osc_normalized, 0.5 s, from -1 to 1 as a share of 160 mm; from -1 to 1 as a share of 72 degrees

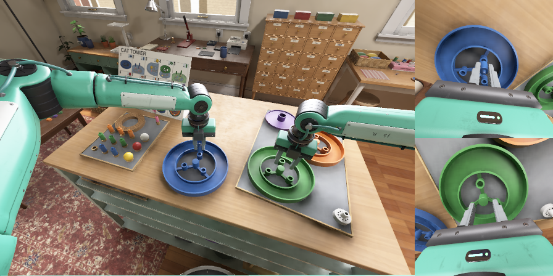R 492 -273 72, 1 1 -100, -44 -90 -1, 42. L 566 28 78, 1 1 -100, 0 -100 -1, 17. Base. Camera 137 -2 560, 70 0 -71, 0 -100 0

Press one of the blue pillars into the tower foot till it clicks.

[0.000, 0.000, 0.000, 0.000, 0.000, 0.000, 0.25, -0.006, 0.000, -0.068, 0.000, 0.000, 0.000, 1.00, 0.000, 0.000, 0.000]
